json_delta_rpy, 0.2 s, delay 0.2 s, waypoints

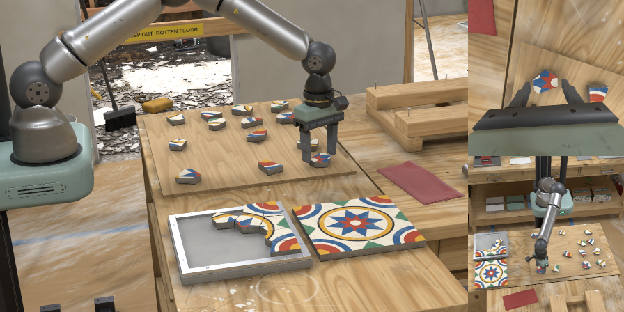R 658 -119 36, 0 0 -100, -92 -39 0, 64. Base. Camera 200 -1729 723, 15 91 -38, 98 -18 -5

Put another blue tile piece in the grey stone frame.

{"arm": {"position": {"x": 0.3, "y": 0.4, "z": -7.4}, "rotation": {"roll": 0.0, "pitch": -0.1, "yaw": -0.5}}, "base": {"forward": 0.0, "left": -1.0, "turn_left": 0.0}}
